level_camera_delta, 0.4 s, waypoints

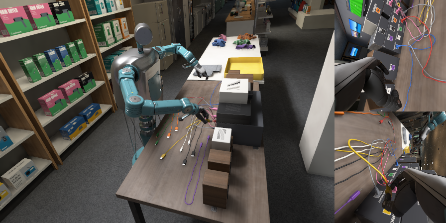R 169 715 998, 59 78 -21, 29 3 96, 6, tips 19 33 107, 18 62 108, 7 45 62. L 226 664 1540, 28 93 22, -61 0 79, 32, tips 15 -14 109, 16 -80 110, 6 -44 74. Base. Camera 830, -6 52 85, 99 12 0

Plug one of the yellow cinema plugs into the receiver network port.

R522509485497498502494t501527479i507473480m500500500 L483497402510524483501t500501500i500499500m500500500 B500500500
